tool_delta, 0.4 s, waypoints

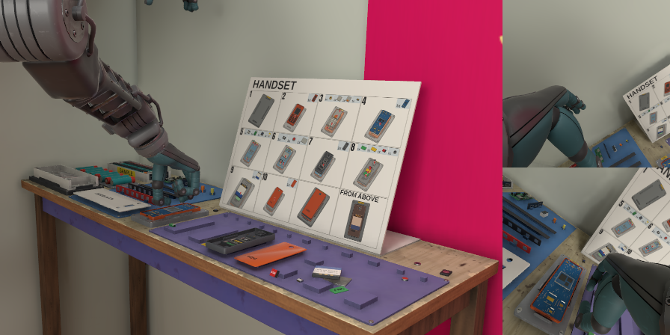R -146 263 996, 0 100 2, 74 -2 67, 9, tips 17 29 107, 18 64 108, 7 43 74, -10 40 66. L -176 -149 1178, 0 100 0, -73 0 -69, 96, tips 15 12 123, 21 -106 124, 4 -106 125, -13 -107 122. Base. Camera 296, 0 18 98, 100 -2 0

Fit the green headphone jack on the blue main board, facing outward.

R450469514497498503497t501502499i501494499m500500500r500500499 L500500500500500500500 B500500500
